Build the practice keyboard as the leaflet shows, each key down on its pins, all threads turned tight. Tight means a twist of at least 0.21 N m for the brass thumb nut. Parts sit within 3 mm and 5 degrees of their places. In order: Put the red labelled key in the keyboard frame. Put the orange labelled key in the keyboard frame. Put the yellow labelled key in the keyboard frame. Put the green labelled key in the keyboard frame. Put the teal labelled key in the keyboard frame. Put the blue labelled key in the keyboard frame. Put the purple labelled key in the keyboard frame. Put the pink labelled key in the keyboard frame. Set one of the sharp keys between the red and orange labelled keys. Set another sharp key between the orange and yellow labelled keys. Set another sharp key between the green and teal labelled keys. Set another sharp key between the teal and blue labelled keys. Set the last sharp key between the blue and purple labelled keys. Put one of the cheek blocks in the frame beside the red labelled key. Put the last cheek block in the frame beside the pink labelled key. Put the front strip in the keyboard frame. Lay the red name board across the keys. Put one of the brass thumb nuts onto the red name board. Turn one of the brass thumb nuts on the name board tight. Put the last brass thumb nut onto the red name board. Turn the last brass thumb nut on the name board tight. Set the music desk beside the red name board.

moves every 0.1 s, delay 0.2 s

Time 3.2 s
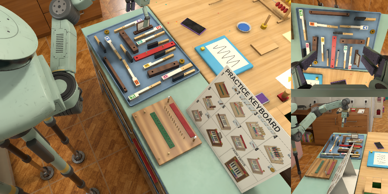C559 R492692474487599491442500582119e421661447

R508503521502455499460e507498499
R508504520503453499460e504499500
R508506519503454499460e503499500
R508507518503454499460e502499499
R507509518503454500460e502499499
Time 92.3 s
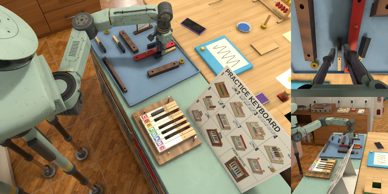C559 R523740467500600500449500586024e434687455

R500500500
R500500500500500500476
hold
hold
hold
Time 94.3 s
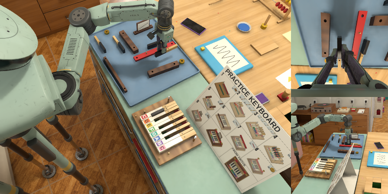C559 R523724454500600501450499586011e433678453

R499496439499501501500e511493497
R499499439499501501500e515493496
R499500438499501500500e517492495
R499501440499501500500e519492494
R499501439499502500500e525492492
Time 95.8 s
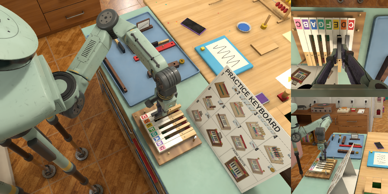C559 R520728369500600501453499589011e466672441

hold
R500501500
R500503500
R501504500
R501504501
R500504500
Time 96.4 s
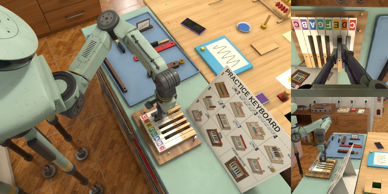C559 R520730369500600500453500589011e466673441

R500505500
R500505500
R500505500
R500505500
R500504500
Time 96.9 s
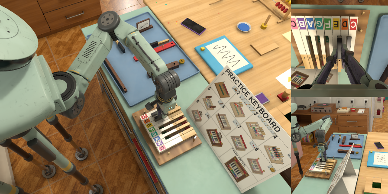C559 R521733369500600500453500589011e466674441

R500504500
R500505500
R500505500
hold
hold
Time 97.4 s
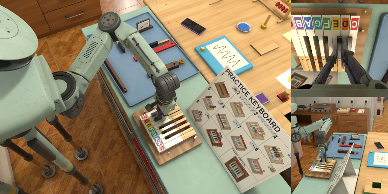C559 R521735369500600500453500588011e467676441

hold
R500500500500501500510
R500500500500501500503
hold
hold
hold
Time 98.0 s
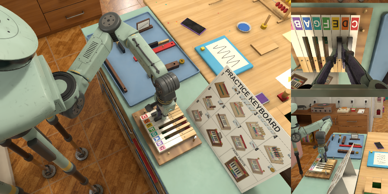C559 R521736369500600500454500589014e467676442

hold
R500494500
R500488501500500500510
R499486507
R499488516e486494506
R498492532e474499513
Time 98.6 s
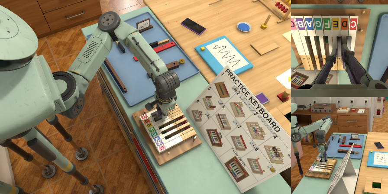C559 R520733369500600500454500589015e467675441

R497496546e465506518
R496499555e461510518
R496500560e460511516
R496500561e462510513
R496500561500501500500e465510510
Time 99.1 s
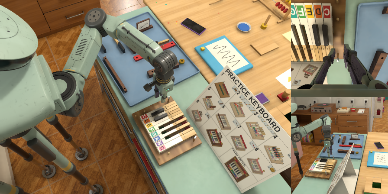C559 R519730392500600500454500589024e452676448

R496500561e469508507
R497500562e473507505
R496500561501501500500e479505503
R496500562e482504502
R496500560e486503501
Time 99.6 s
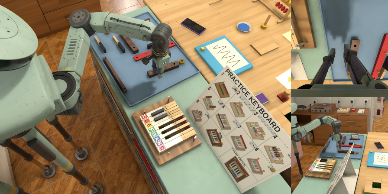C559 R517730426500600499455501589024e433682454

R496501561e490504501
R496501562501501500500e494504501
R497502561e500504501
R497504558e503504501
R497506554e504502500
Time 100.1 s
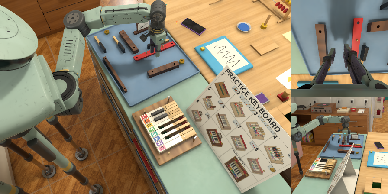C559 R514730459500600499457501590024e426685455

R498508543
R499509532
R500510518
R501510507
R502506502
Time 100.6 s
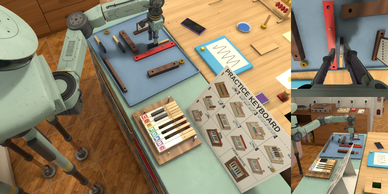C559 R513734483500600499457501590024e428687455

hold
hold
hold
R501506500
R501512500500501500500
R501513500
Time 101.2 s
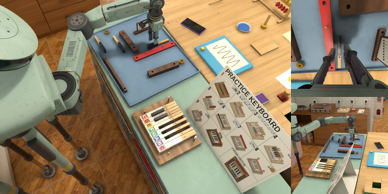C559 R513736484500600500457500590024e429688455

R500510500
hold
hold
R500500500
R500500500500500500476
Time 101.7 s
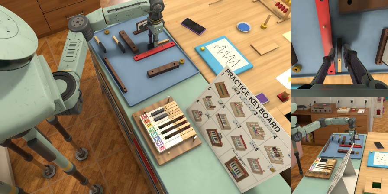C559 R513741484500600500458500591024e428691455

hold
hold
hold
hold
hold
hold
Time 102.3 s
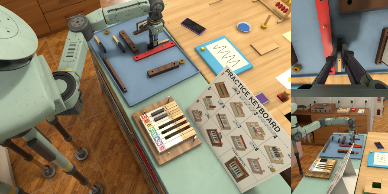C559 R513741484500600500458500591012e428691455

hold
hold
hold
R500494500
R500485498
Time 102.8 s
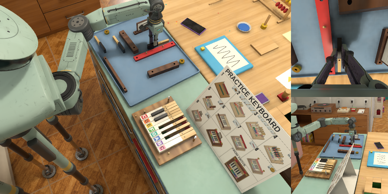C559 R513741484500600500458500591011e428691455

R501473492e500483498
R502465483e500478497
R503464469
R504470456
R506478446500499500500e497475495
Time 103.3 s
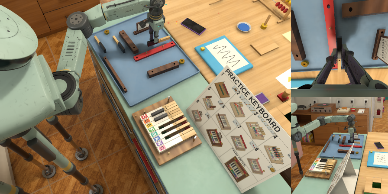C559 R514730480500600500458500591011e428685455

R506486441e498472494
R505493441499499501500e503484496
R506497439e507491497
R506500440499499500500e511493497
R506500439e515494497
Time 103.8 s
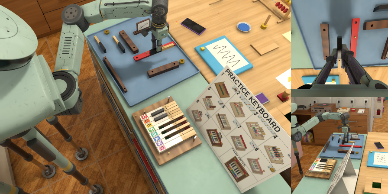C559 R516720452500600501456499590011e428674452

R507500438499499500500e519492496
R507500438e525497496
R506500439e529499495
R506501440499499500500e531496492
R506500438e533491489
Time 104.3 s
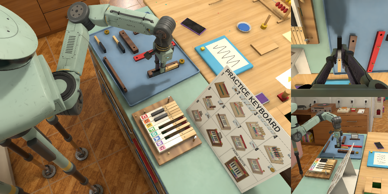C559 R520720418500600501455499589011e437671450

R507501438e535489486
R506502440500499500500e538491483
R506504441e542499482
R506507442
R505510449e540508482
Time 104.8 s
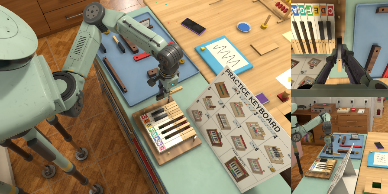C559 R523720386499600502454498589011e455666444

R504514460499500500500e535518486
R503518473e524517491
R502516486
R500511496
R500506499
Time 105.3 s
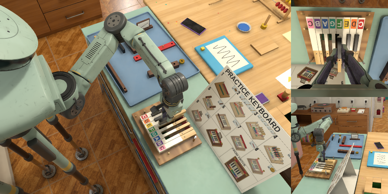C559 R525727361499600502453498588011e475671435

hold
hold
hold
R500501501
R500503501
R500504500499500500500
